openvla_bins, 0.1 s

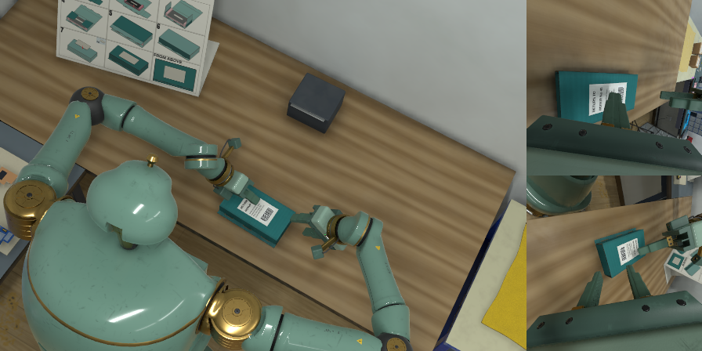R 94 120 1780, -61 -2 79, -59 -66 -47, 43. L -24 59 1842, 58 49 65, 62 25 -75, 0. Base. Camera 1748, 6 -43 -90

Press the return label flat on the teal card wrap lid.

130 128 124 128 128 128 118 129 132 133 128 128 128 0 128 128 128
